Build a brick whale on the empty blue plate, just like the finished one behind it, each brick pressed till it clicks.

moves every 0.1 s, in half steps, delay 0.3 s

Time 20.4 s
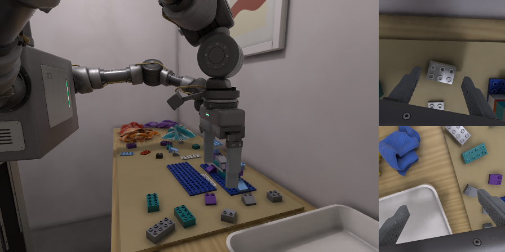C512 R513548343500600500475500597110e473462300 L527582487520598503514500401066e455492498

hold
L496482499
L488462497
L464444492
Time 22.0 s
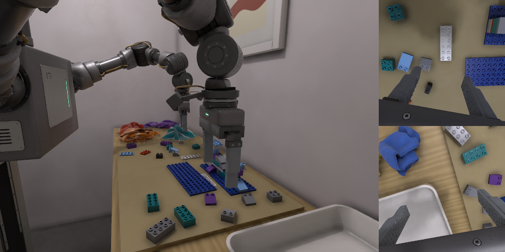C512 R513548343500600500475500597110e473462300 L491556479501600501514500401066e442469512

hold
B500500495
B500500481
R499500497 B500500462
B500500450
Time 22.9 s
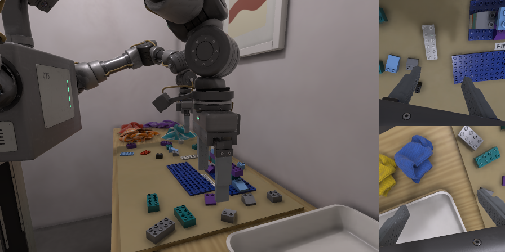C512 R507548330500600500485500599110e463462290 L497556467500600500504500400066e452468505

R501498509 L499502508
hold
hold
hold
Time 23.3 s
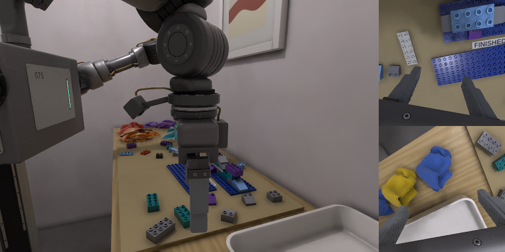C512 R500548318500600500493500600110e453463282 L502555455500600500496500400066e460468497

hold
hold
L503500503500498500484
L514500508500488500500
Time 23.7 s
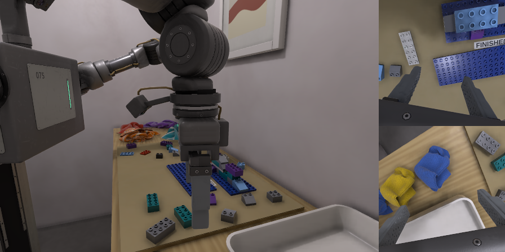C512 R501548319500600500492500600110e454462282 L501556456500600500497500400066e460468498

L530500516500474500500
L546502525500452500500
L554504531500434500500e512512481
L558504532500422500500e512510475
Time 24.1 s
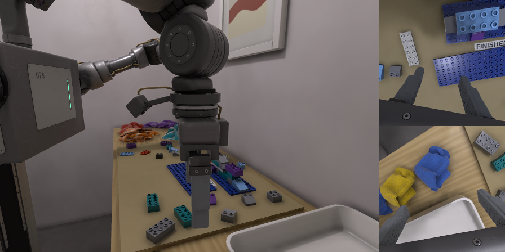C512 R501548319500600500492500600110e454463282 L502556457500600500500500400050e460468498

L561502531500418500500e514514471
L561504531501420498500
L560508533501420498500
L556520533500418500500e521536459
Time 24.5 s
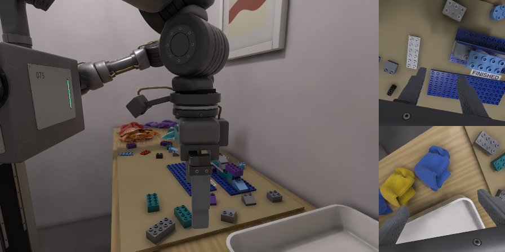C512 R501548319500600500492500600110e454462282 L513556463499600500541500409050e462471494

L554530531500418500500e522542451
L549540524501420498500
L539548520501424498500
L528558516500436500500
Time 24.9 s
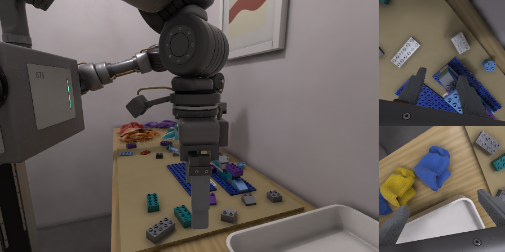C512 R501548319500600500492500600110e454463282 L525558469499600499585500447050e467477487

L521564513502450501500e516564461
L514566508503468499500e509554478
L509562504501484498500e504548489
L504548501e501536496
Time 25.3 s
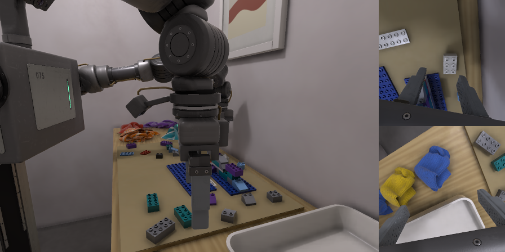C512 R501548319500600500492500600110e454463282 L533568474500600499600500497050e471490478

L502534501e503522499
L502518501
hold
hold
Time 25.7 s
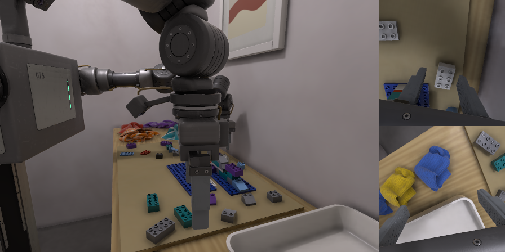C512 R501548319500600500492500600110e454462282 L535580475500600500599500513050e472500474

hold
L504506501500498500500
L511510500502496501500
L512518496
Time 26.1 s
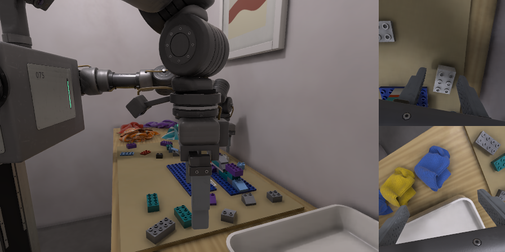C512 R501548319500600500492500600110e454462282 L535583475500600500599500512050e472501474

L509524495
L503524499
L499520502
L499510502
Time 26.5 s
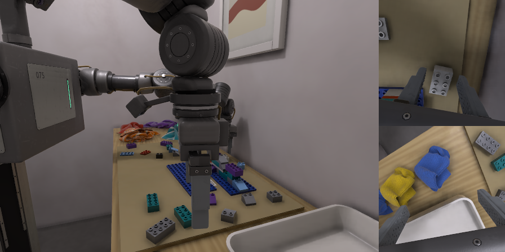C512 R501548319500600500492500600110e454462282 L537585475500600500599500514050e473505469

L500504500
hold
L500500500500500500460
L499500502500500500460
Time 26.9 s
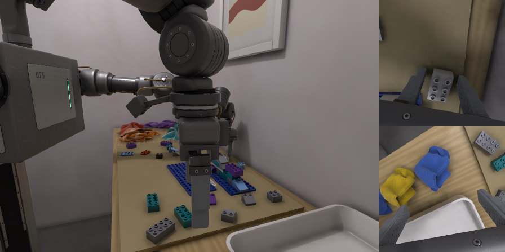C512 R501548319500600500492500600110e454462282 L537589475500600500599500514050e473508468

L499500502500500500460
L500500500500500500460
hold
hold
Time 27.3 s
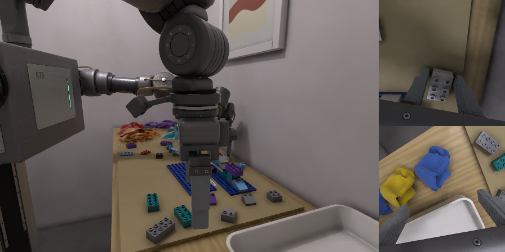C512 R501548319500600500492500600110e454462282 L537589475500600501599500514033e473509468

hold
hold
R494506509500484500500 L498480499
R491514518499466502500 L496458499
R488518523499442504500 L488430497500498500500
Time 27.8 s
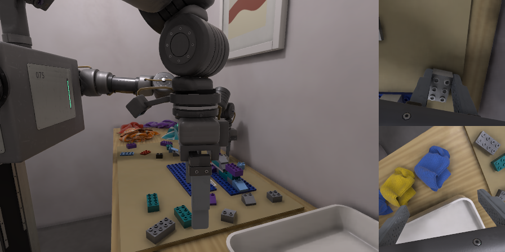C512 R501548319500600500492500600110e454462282 L537589475500600501599500514031e473509468

R488518525499424504460 L473414491499496502500e496410552
R485520526499414504460 L450414480499492502500e484398586
R483520526499410504460 L430426470499490502500e472406607
R486518524497410503460 L414448461498488499500e468422601
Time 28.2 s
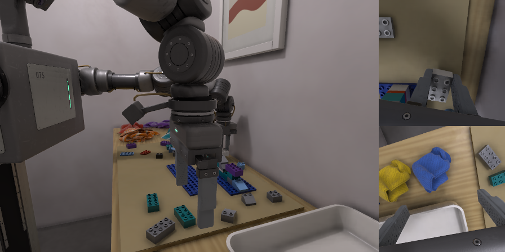C512 R499551322498600499463500593110e455463284 L536579474500600501599500515031e473502470

R487518523495410502474e518504520 L403470457500486500500e466438583
R488520523495410502500e517510518 L398488454499484502500e469450561
R488520523495410502500e514504519 L398496454499482502500e475466546
R486520524496410500500e511498520 L395506455499482504500e482486538
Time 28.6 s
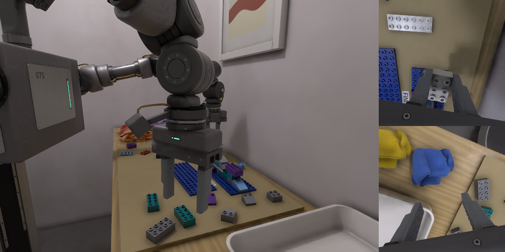C512 R496555327498600496415500553054e458462288 L521566467500600501597499522031e468483489

R486518524496410500500e510496519 L399516457499484502500
R486518524496410499500e511512509 L412542462499488502500
R488520525496412499500e512520503 L427566468499490502500
R488520523496410499500 L451578478
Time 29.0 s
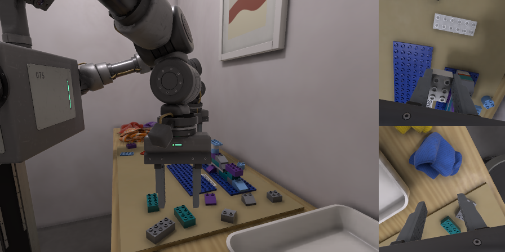C512 R493559332501600491400500491050e461463292 L501565458501600501594499533031e462476500

R488520523495410496500 L475576488
R488518525497410497500 L488560497499498502500
R486520524497412497500e504508500 L496540500
R486520524500410496500e502516490 L498518499
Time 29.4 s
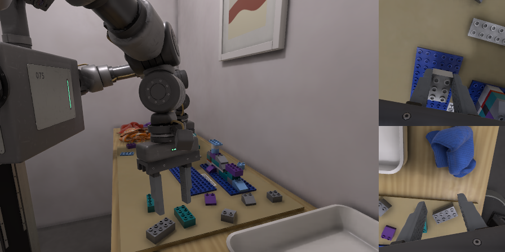C512 R491563337508599491426500433050e463465294 L488578452500600501592500539031e463483502

R486520524500408496500e503534477
R487520523500410496500 L500500500
R487522523500410494500
R488522523502410494500
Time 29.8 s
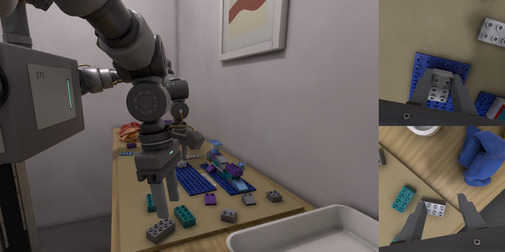C512 R488567342515599497480500402050e464468294 L487585452500600500592500539031e465489502

R487520523501412496500
R487520521501422496500e498522484
R488524523503434497500e501520492
R488528523503456499500
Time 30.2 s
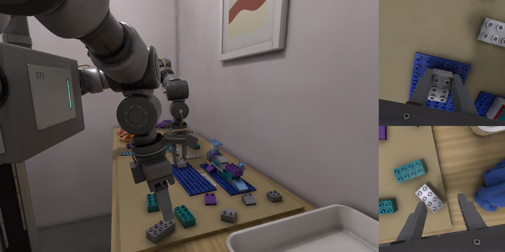C512 R485572347517598508542500409050e464475289 L488585452500600500592500539031e465489502

R487532523501478498500
R489534517500492500500
R494530510
R499518504
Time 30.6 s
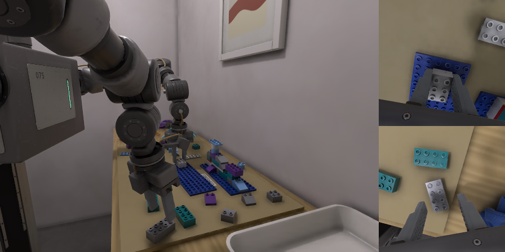C512 R483577352514598515575500433050e465479287 L488585452500600500592500539031e465489502

hold
R500500500
hold
R500500500
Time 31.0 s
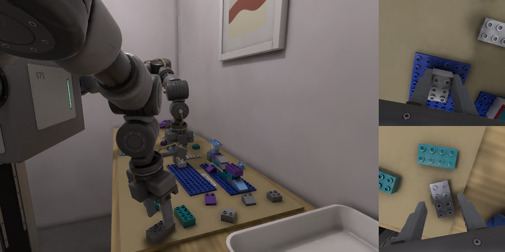C512 R482582354513598516576500435050e468484289 L488585452500600500592500539031e465489502

L498502499
L498504499
L498506499
L498506499
hold
L499504497
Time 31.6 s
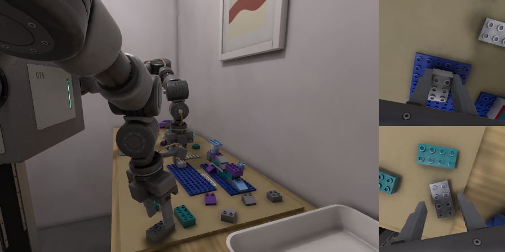C512 R482582353513598516576500435050e468484289 L487586452499600500592500539031e465490502

L499508497500502500500
L501514498
L500520500
L500526500
